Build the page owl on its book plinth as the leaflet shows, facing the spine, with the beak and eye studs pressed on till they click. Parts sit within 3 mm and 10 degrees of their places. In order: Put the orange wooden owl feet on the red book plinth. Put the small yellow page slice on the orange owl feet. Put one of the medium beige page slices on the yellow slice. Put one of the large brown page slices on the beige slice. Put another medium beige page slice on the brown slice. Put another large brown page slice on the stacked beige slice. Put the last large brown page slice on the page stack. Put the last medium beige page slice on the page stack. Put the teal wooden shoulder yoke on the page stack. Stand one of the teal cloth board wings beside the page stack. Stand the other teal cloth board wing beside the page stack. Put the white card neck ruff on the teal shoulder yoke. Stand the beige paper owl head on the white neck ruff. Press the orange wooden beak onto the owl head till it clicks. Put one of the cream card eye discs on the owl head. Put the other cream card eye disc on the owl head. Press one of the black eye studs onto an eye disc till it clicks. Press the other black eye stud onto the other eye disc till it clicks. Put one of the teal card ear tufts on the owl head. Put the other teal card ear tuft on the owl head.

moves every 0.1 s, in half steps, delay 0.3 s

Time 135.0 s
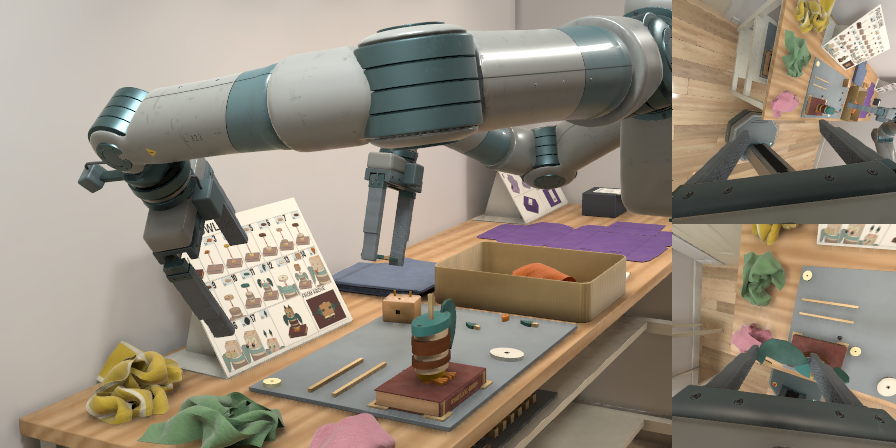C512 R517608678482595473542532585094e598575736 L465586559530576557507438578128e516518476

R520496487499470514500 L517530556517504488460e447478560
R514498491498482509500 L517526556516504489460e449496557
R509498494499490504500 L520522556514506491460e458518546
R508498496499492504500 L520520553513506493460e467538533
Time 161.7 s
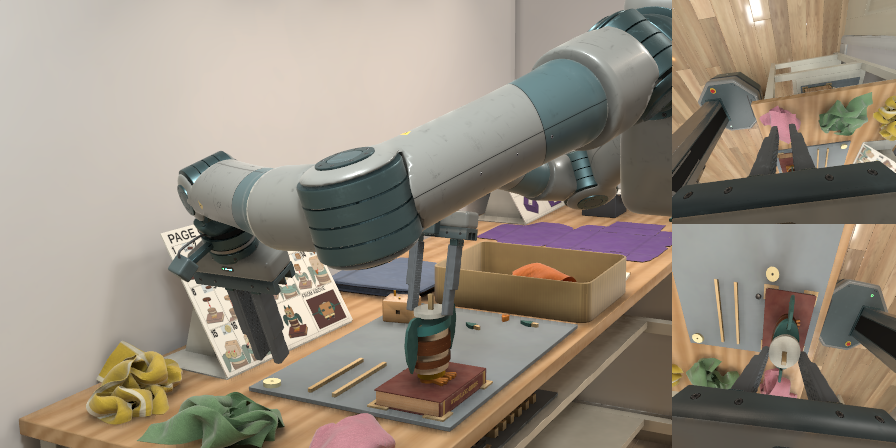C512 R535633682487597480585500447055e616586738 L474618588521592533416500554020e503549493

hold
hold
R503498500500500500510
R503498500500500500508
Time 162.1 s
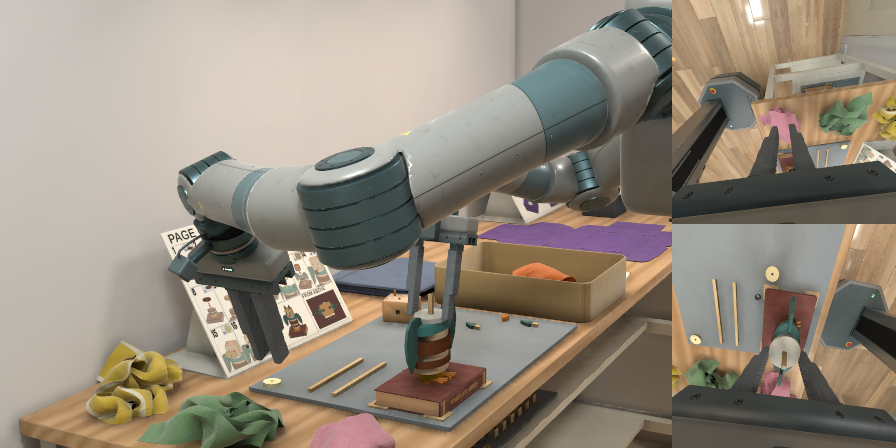C512 R535635682487597480585500447055e617587738 L474618588521592533416500554020e503549493

hold
hold
hold
R503490500
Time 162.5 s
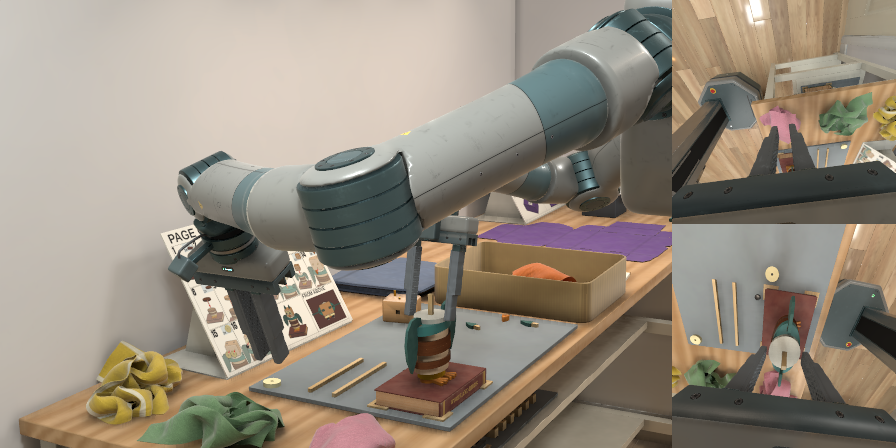C512 R535635682487597480585500447063e617587738 L474618588521592533416500554020e503549493

R503478500
R502452501
R502432504
R502430514501498498500
R503444530504498498500
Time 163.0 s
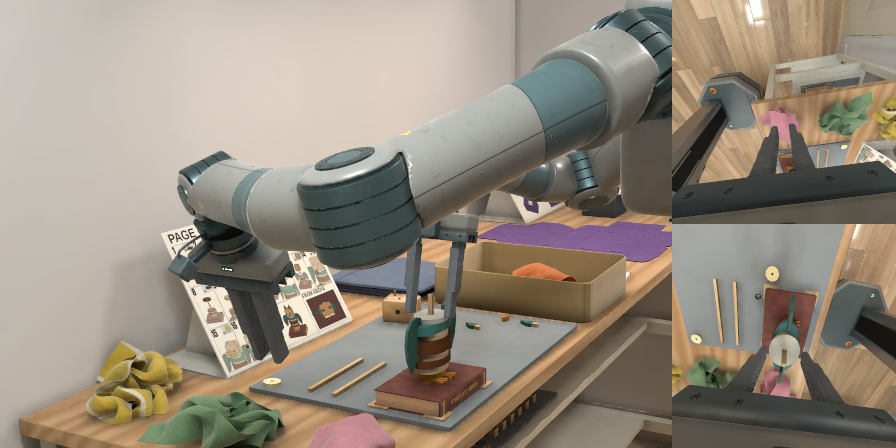C512 R535633682487597480585500447063e616586738 L474618588521592533416500554020e503549493

R501466561508496496500
R501484594514496495500
R499496620516494492500
R501500634519494492500
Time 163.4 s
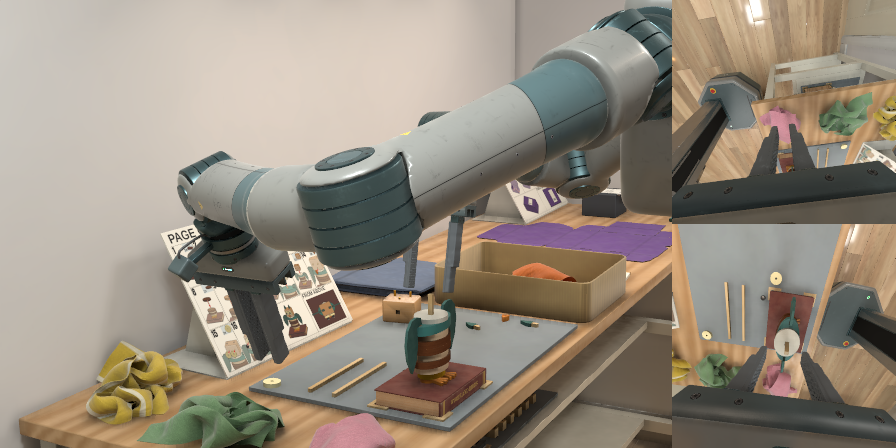C512 R535622685488597481585500448063e613581740 L474618588521592533416500554020e503549493

R499500640519494492500
R499498643520494493500
R498498642520494493500
R499498643520494493525
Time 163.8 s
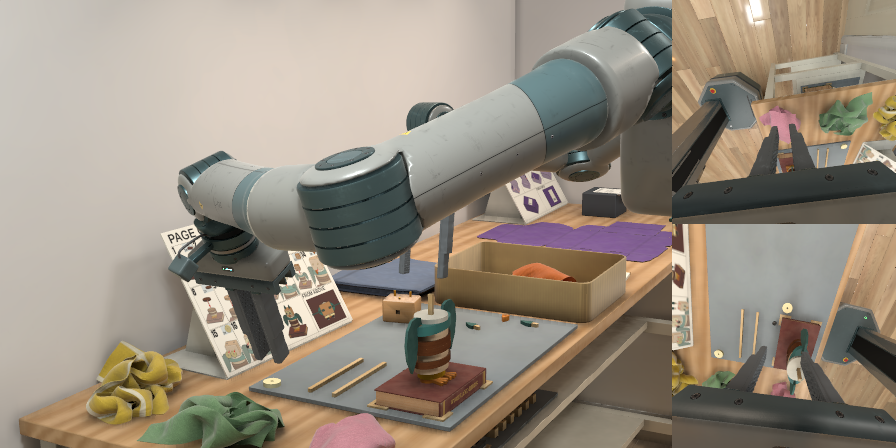C512 R535621705493599490587501451063e615574746 L474618588521592533416500554020e503549493

R500498641519494492500
R499498643520494490500
R499498643520494490500
R498498642520494490500
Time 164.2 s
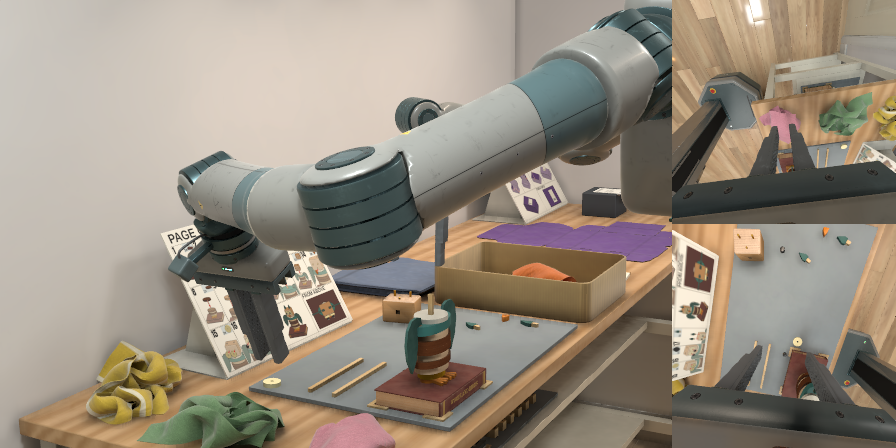C512 R534622730498600501589502454088e617567750 L474618588521592533416500554020e503549493

R499498640522494491500
R499502640520494493500
R500520641520494490500
R499542643520494490500
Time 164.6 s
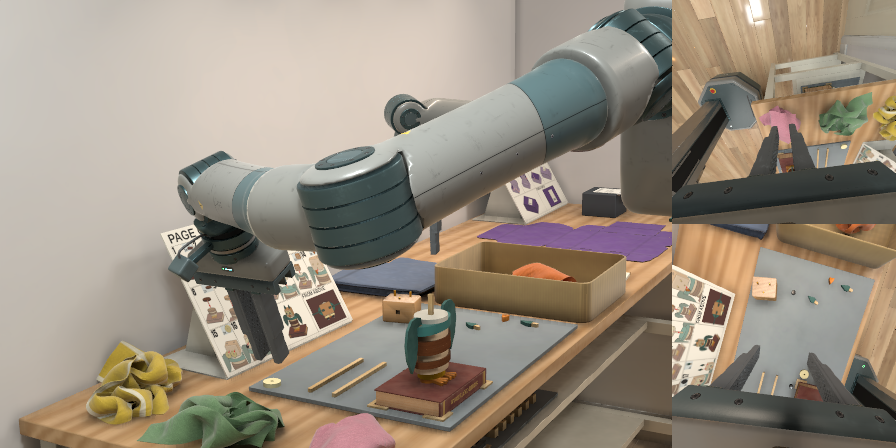C512 R533622755504599512591501458088e616561752 L474618588521592533416500554020e503549493

R498572637520494490500
R496592628519494492500
R499598603515494494500
R500590573512496497500
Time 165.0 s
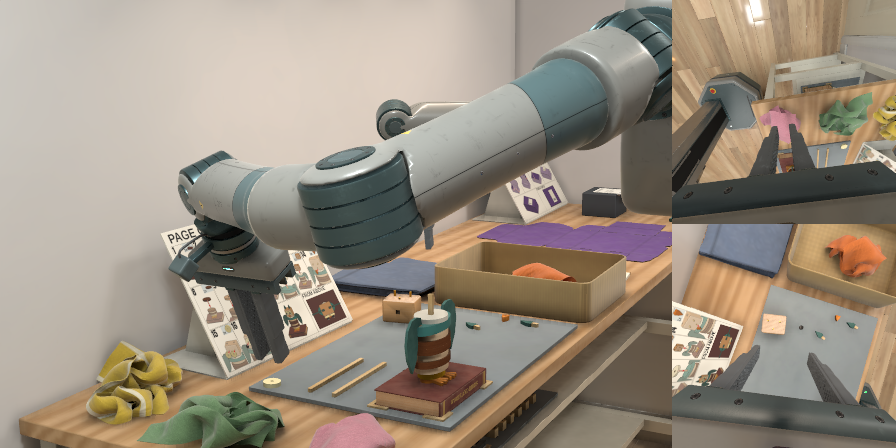C512 R532626779509597523592500461088e612557752 L474618588521592533416500554020e503549492

R501564541508496499500
R501538518
R500516503
R501506498502500501500
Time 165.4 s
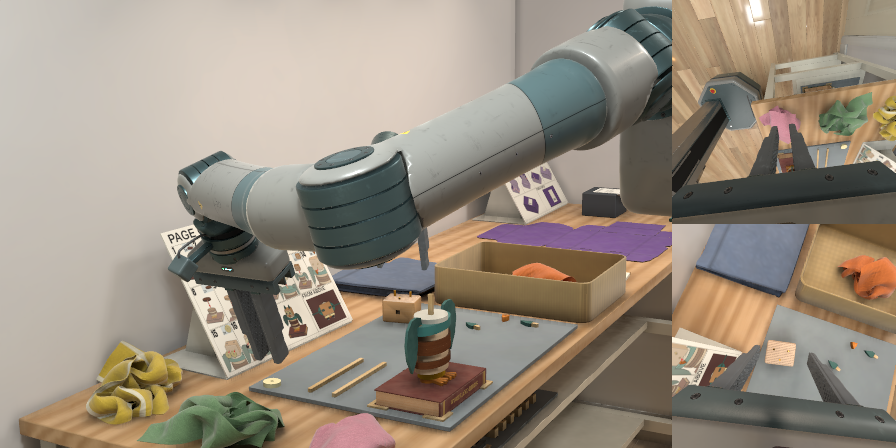C512 R532642797513595530593499464088e603560746 L474618588521592533416500554020e503549492

hold
hold
R503500500
hold
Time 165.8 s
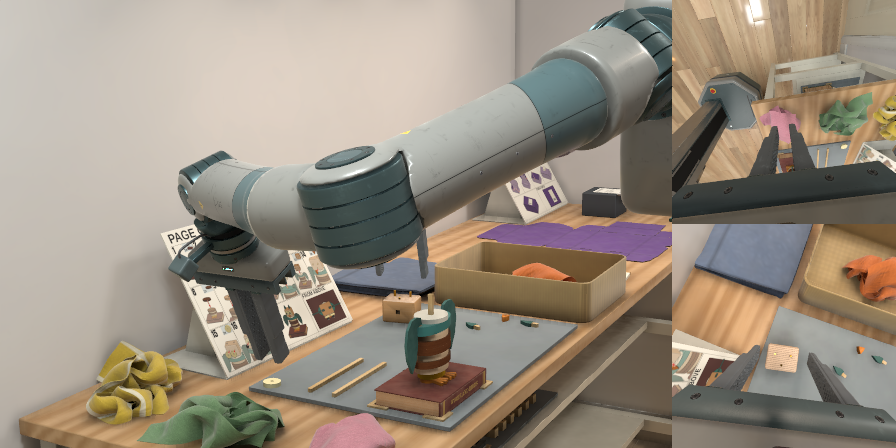C512 R532645798513594532593500464088e600562744 L474618588521592533416500554020e503549492

hold
R504502498
R504510498
R504526498
R503544500
R503558500
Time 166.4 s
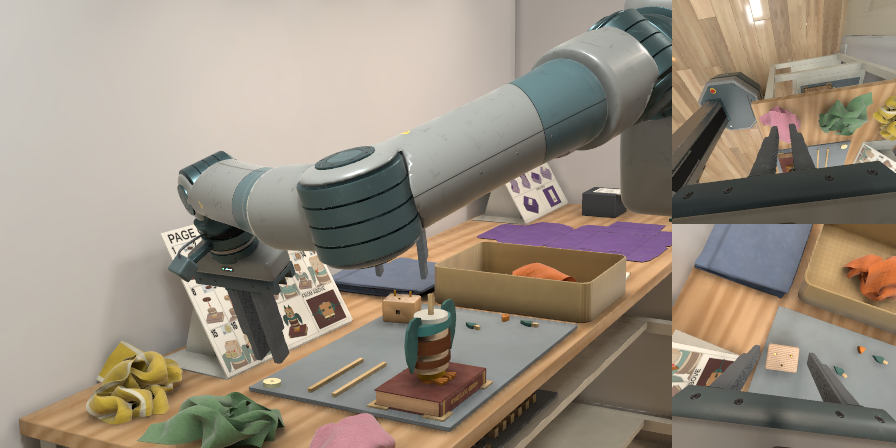C512 R532646798512594532593500464088e600563744 L474618588521592533416500554020e503549492

R501566498
R503566500
R502562497
R504544498
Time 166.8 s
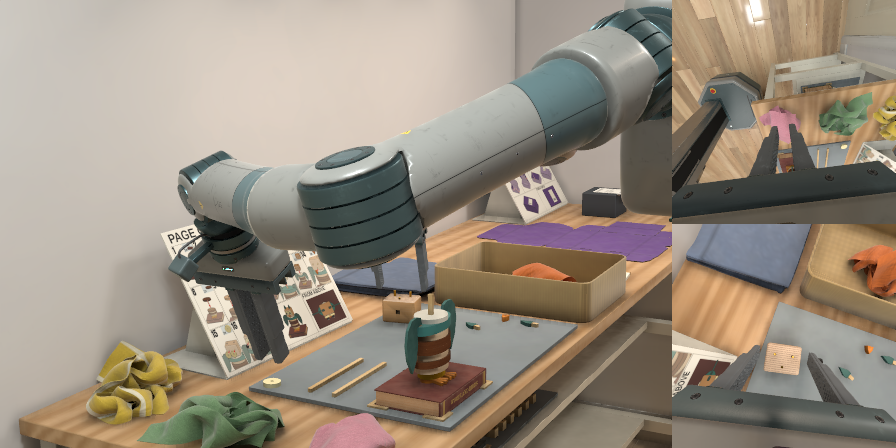C512 R532654798513594532593500464088e598565741 L474618588521592533416500554020e503549492

R504526498
hold
R504502498502500501460
R504498498500500500460
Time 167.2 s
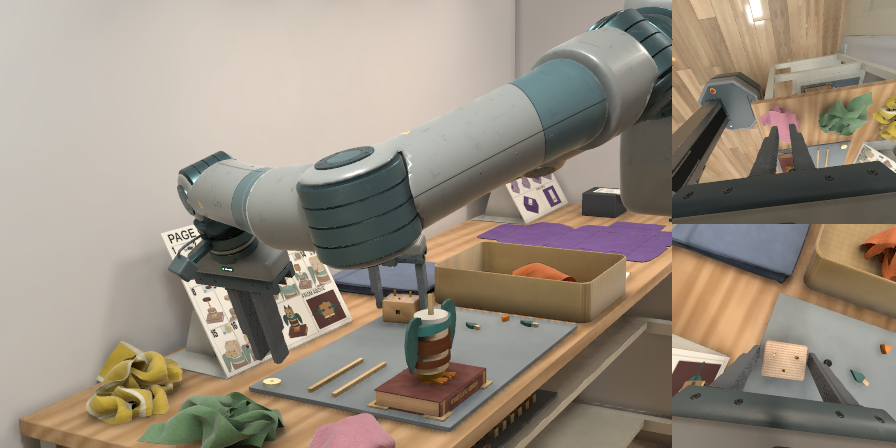C512 R531664798513594532593499464088e591569734 L474618588521592533416500554020e503549492

R506498499500500500460
R506498499500500500490
R504496498502500501490
R504488498500500500490
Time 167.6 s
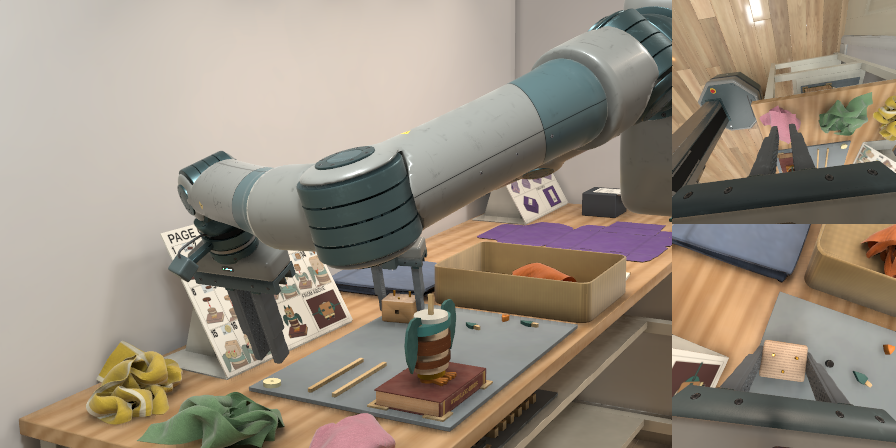C512 R531665798513594532593500464072e590570733 L474618588521592533416500554020e503549492

R504478498
R506456499
R505438496502500501500
R507432488504494505500e565480557
